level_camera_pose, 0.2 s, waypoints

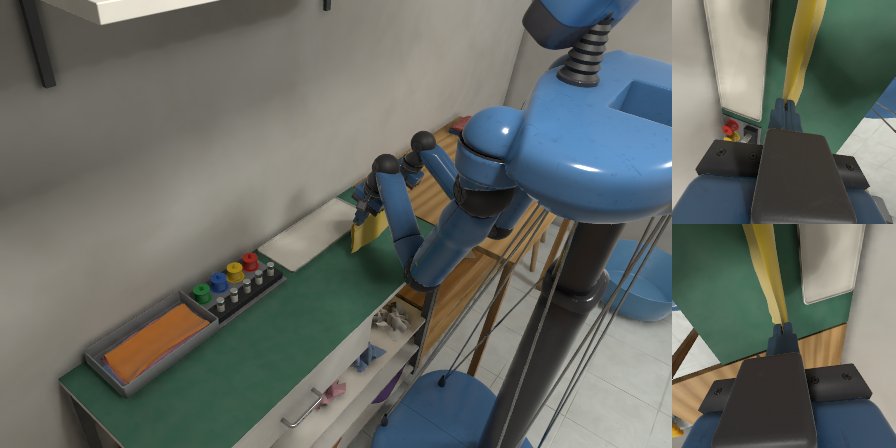R 263 950 1448, -23 96 19, -75 -30 59, 2. L 138 949 1291, -23 96 18, 75 30 -59, 3. Base. Camera 1113, 4 60 80, 100 -7 0
R566737612477596519425470559002 L535737573477596518575530441003 B500500500

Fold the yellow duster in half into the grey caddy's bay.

R559734607473594521426466558000 L527734567473594521574534442004
